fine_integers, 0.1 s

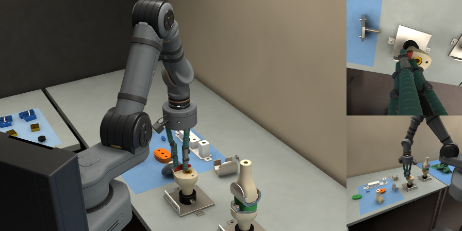R 506 -16 125, -1 0 -100, 44 -90 0, 23. Base. Camera -777 -787 1081, 75 46 -47, 50 -86 -5
50560,-1627,12522,-30604,-7029,150,2332,0,0,0

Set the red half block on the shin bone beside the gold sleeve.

50560,-1628,12422,-30601,-7027,128,1436,1,-2,-2
